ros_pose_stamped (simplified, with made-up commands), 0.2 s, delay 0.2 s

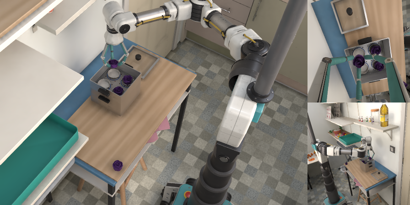R 614 -244 197, 0 1 -100, -59 81 0, 37, tips 0 -24 199, 22 13 199, -22 13 199. Base. Camera 53 949 1640, 17 -58 -79, -92 -38 8
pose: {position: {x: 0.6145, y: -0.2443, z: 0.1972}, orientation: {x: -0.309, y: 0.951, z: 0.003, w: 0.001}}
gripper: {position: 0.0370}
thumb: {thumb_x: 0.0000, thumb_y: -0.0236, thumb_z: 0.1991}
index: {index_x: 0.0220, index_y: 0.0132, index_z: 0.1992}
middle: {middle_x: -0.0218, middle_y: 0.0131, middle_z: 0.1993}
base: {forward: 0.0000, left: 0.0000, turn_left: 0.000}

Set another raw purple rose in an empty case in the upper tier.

pose: {position: {x: 0.6137, y: -0.2444, z: 0.1836}, orientation: {x: -0.308, y: 0.951, z: 0.002, w: 0.001}}
gripper: {position: 0.0219}
thumb: {thumb_x: 0.0000, thumb_y: -0.0191, thumb_z: 0.1983}
index: {index_x: 0.0162, index_y: 0.0111, index_z: 0.1974}
middle: {middle_x: -0.0172, middle_y: 0.0099, middle_z: 0.1981}
base: {forward: -0.0001, left: 0.0000, turn_left: 0.000}
